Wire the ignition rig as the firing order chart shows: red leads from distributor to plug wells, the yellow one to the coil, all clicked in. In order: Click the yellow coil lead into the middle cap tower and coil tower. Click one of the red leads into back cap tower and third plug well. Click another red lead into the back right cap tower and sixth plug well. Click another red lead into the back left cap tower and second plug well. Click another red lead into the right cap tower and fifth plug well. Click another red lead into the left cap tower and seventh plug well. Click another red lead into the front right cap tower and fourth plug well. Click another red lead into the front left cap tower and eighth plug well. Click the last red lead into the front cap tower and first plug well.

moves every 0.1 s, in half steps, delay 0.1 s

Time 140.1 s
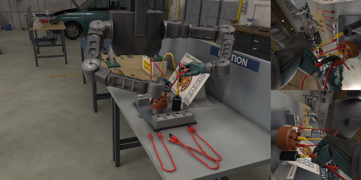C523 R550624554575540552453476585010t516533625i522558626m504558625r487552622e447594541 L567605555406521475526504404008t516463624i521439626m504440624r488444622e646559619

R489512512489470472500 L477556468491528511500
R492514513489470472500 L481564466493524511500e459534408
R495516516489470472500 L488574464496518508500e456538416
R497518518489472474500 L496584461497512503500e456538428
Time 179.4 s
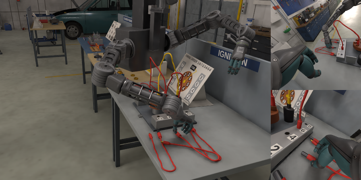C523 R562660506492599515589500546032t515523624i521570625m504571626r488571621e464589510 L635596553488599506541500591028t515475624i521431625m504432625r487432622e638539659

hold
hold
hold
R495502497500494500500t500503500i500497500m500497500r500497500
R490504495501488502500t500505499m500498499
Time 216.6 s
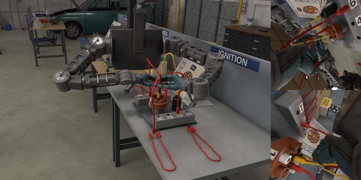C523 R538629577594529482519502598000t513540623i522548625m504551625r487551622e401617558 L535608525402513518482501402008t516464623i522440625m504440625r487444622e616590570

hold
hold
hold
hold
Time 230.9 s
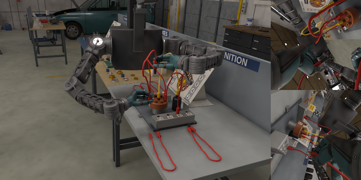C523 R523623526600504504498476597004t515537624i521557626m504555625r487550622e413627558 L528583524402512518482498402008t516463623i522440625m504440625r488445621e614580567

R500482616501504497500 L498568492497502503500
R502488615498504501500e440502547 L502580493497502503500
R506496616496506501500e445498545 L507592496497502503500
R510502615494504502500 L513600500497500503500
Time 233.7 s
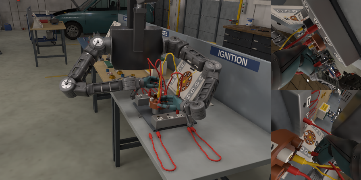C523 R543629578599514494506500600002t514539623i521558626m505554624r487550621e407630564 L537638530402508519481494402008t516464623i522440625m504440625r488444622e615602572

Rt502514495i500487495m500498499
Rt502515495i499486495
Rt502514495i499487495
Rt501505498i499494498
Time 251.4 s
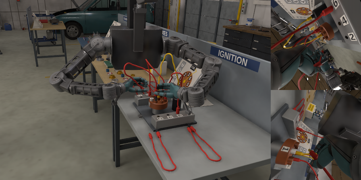C523 R517626556599513499504478597031t515524624i521569625m504569625r488570622e391625574 L530614524402510518481497402008t516464623i522440625m504440625r488444622e612594567

R490504404487496498500 L487432494502500499500
R493508408487496498500 L491432497501500497500
R495510409487496498500 L494434500501498497500
R499512412489496497500 L497434503
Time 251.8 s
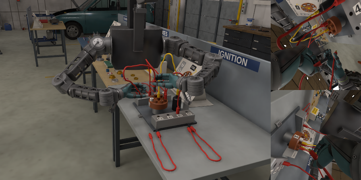C523 R515627537599511501500486599031t515524624i521569625m504569625r488570622e399625566 L528601523402512518482498402008t516464623i522440625m504440625r488444622e612588566

R500514418489496497500 L499438504502500499500
R502514423489496497500 L502442506502500499500
R502514428489496499500 L503446510
R502514436491498499500 L503450510
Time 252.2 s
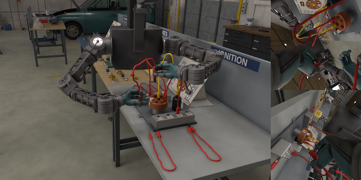C523 R515630521599509504496494600031t515524624i521569625m504569625r488570622e409624558 L528589524402512518482499402008t516464623i522440625m504440625r488444622e614583567

R505512444493498498500 L503456510502500499500
R503510453494498500500 L502464508
R502508461494498500500 L504472507e508480504
R501508472 L504478505e508484504
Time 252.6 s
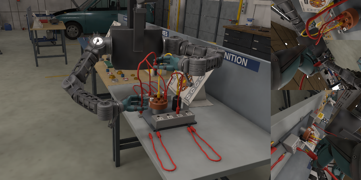C523 R516632511599509506494499600031t515524624i521569625m504569625r488570622e416622553 L529581526402512518482500402008t516463623i522440625m504440625r488445621e615580568

R501504483 L503486503
R501502491498500501500 L501494502500500500500
hold
hold
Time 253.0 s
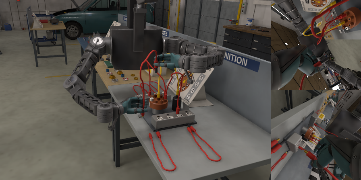C523 R516633509599509506494500600031t515524624i521569625m504569625r488570622e418622552 L529579526402513518482500402008t516463623i522440625m504440625r488445621e615579568

hold
hold
hold
hold
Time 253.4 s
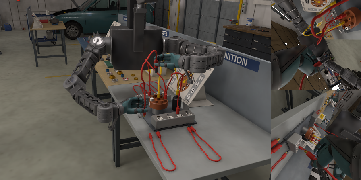C523 R516633509599509506494500600031t515524624i521569625m504569625r488570622e418622552 L529579526402513518482500402008t516464623i521440625m504440625r488445621e615579568

hold
hold
hold
hold
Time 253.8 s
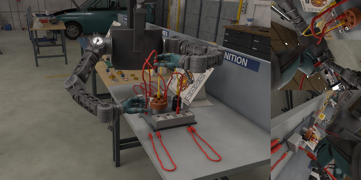C523 R516633509599509506494500600031t515524624i521569625m504569625r488570622e418622552 L529579526402513518482500402008t516464623i521440625m504440625r488445621e615579568

hold
hold
hold
hold
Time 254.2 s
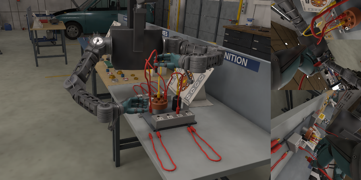C523 R516633509599509506494500600031t515524624i521569625m504569625r488570622e418622552 L529579526402513518482500402008t516464623i521440625m504440625r488445621e615579568

hold
hold
hold
hold
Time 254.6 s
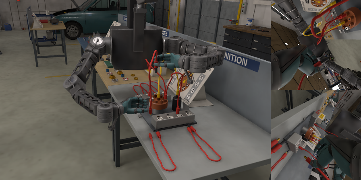C523 R516633509599509506494500600031t515524624i521569625m504569625r488570622e418622552 L529579526402513518482500402008t516464623i521440625m504440625r488445621e615579568

hold
hold
hold
hold
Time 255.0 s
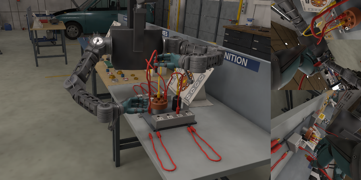C523 R516633509599509506494500600031t515524624i521569625m504569625r488570622e418622552 L529579526402513518482500402008t516464623i521440625m504440625r488445621e615579568

hold
hold
hold
hold
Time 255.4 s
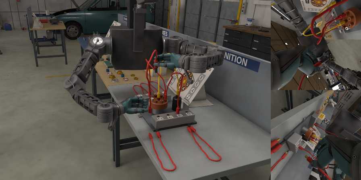C523 R516633509599509506494500600031t515524624i521569625m504569625r488570622e418622552 L529579526402513518482500402008t516464623i521440625m504440625r488445621e615579568

hold
hold
hold
hold
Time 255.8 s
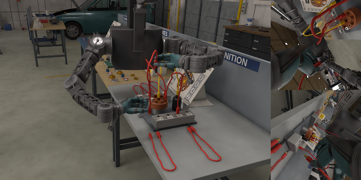C523 R516633509599509506494500600031t515524624i521569625m504569625r488570622e418622552 L529579526402513518482500402008t516464623i521440625m504440625r488445621e615579568

hold
hold
hold
hold
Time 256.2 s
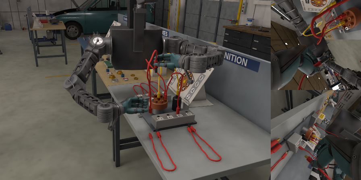C523 R516633509599509506494500600031t515524624i521569625m504569625r488570622e418622552 L529579526402513518482500402008t516464623i521440625m504440625r488445621e615579568

hold
hold
hold
hold
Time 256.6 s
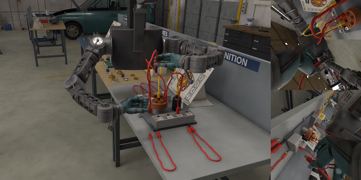C523 R516633509599509506494500600031t515524624i521569625m504569625r488570622e418622552 L529579526402513518482500402008t516463623i521440625m504440625r488445621e615579568

hold
hold
hold
hold
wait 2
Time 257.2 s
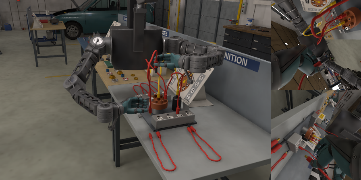C523 R516633509599509506494500600031t515524624i521569625m504569625r488570622e418622552 L529579526402513518482500402008t516463623i521440625m504440625r488445621e615579568

hold
hold
hold
hold
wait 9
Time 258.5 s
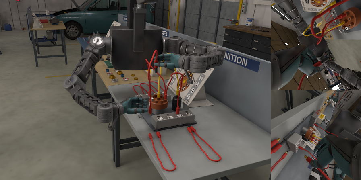C523 R516633509599509506494500600031t515524624i521569625m504569625r488570622e418622552 L529579526402513518482500402008t516463623i521440625m504440625r488445621e615579568

hold
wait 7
R504498492508496510500t500502500m500499500r500499500
R508496485513490521500t500507498i500497499m500498499
R515496480516488522500t500503500i500499500
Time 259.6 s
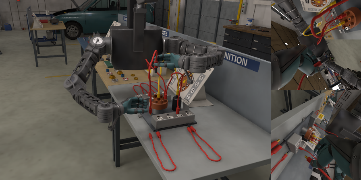C523 R517633507598517511490494599026t515527624i521568625m504568625r488569622e421620549 L529579526402512518482500402008t516463623i521440625m504440625r488445621e615579568

R518498484513490519500t500507498i500496499m500497499
R518502492t501510498i500494499m500497499
R516504499t500499500i500501500m500500501
R515506501t499494502i500503501m500502501
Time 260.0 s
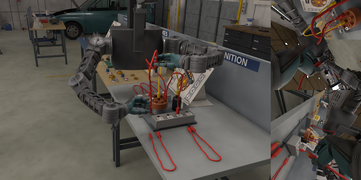C523 R520633506596523515487489599016t516534622i521564624m504566624r488569622e428617546 L529579526402513518482500402008t516463623i521440625m504440625r488445621e615579568

R511504503
R507502502
hold
hold
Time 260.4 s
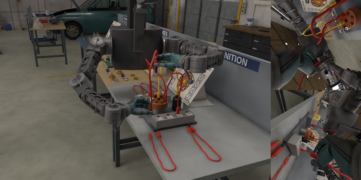C523 R522634506596523515488489599027t515526625i521568625m504568625r488569622e429617546 L529579526402513518482500402008t516463623i521440625m504440625r488445621e615579568

hold
hold
hold
hold
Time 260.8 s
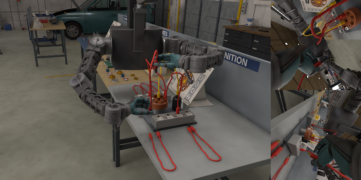C523 R522634506596523515488489599027t515526625i521568625m504568625r488569622e429617546 L529579526402513518482500402008t516463623i522440625m504440625r488445621e615579568

hold
hold
hold
hold
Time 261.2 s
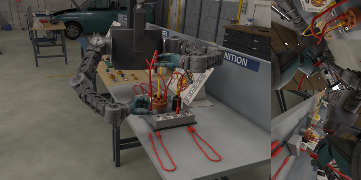C523 R522634506596523515488489599027t515526625i521568625m504568625r488569622e429617546 L529579526402513518482500402008t516463623i522440625m504440625r488445621e615579568

hold
hold
hold
hold
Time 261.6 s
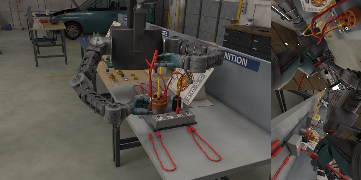C523 R522634506596523515488489599027t515526625i521568625m504568625r488569622e429617546 L529579526402513518482500402008t516463623i522440625m504440625r488445621e615579568

hold
hold
hold
hold
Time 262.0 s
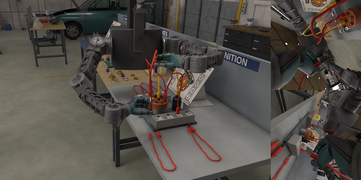C523 R522634506596523515488489599027t515526625i521568625m504568625r488569622e429617546 L529579526402513518482500402008t516463623i522440625m504440625r488445621e615579568

hold
hold
hold
hold
